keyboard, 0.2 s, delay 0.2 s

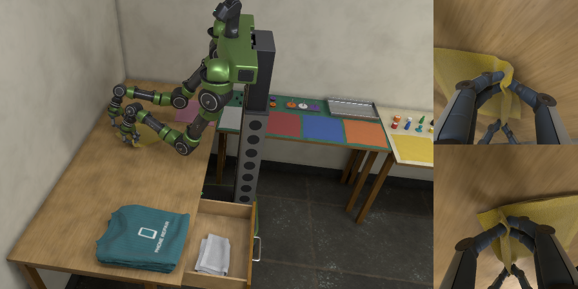R -513 1307 1652, 22 98 -3, 80 -16 57, 0, tips 0 -7 142, 12 9 145, -12 10 145. L -426 1307 1527, 9 97 24, -82 21 -53, 2, tips 0 9 143, 12 -10 145, -12 -10 145. Base. Camera 2113, 3 65 76, 100 -5 0

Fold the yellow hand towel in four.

R> d10 r8 w7 k1 j1 middle 0 -1 0 L> d11 r8 w7 j1 x2
